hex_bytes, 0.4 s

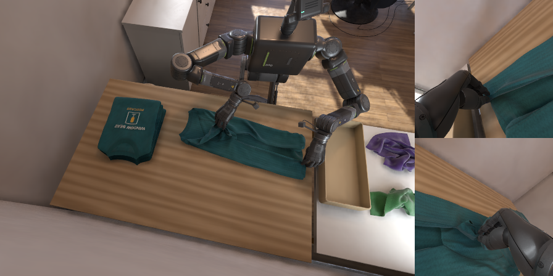R 73 995 502, -15 97 -17, -64 -23 -73, 0, tips 15 39 124, 21 52 126, 4 48 126, -13 47 121, -28 48 110. L 470 1020 314, -5 99 -16, 29 17 94, 0, tips 15 -40 125, 21 -53 127, 2 -50 127, -12 -47 122, -28 -49 110. Base. Camera 1070, -1 92 40, 100 1 0

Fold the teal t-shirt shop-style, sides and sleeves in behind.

88D9C666B8C98496B6FEC80080080080080080080080080080080080080080080080A6FD7247738007E8FFF800800800800800800800800800800800800800800800800800800
